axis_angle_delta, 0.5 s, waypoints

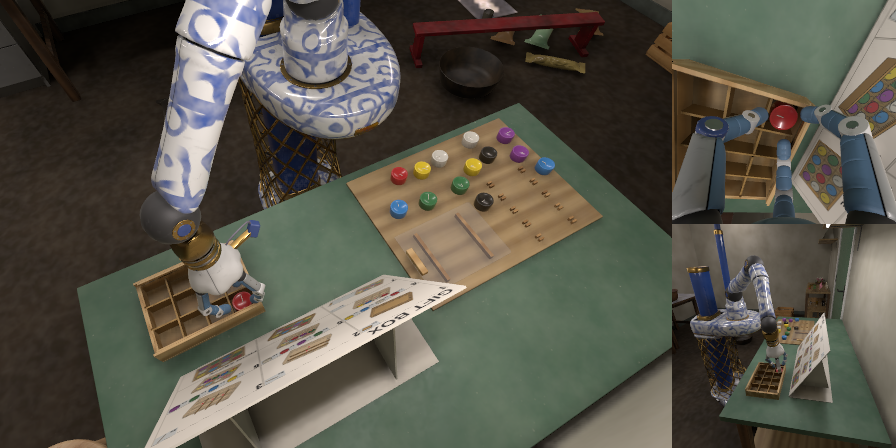R 431 -353 832, 12 10 -99, 98 -17 10, 44, tips 0 -29 147, 27 15 146, -26 15 147. Base. Camera 749 -318 1511, -46 25 -85, 47 88 0

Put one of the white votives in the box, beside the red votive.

position: -0.7 5.7 3.0; rotation: -0.32 0.18 0.93 2.2; gripper: 4.5; thumb: 0.0 -0.1 0.0; index: 0.1 0.1 0.0; middle: 0.0 0.1 0.0
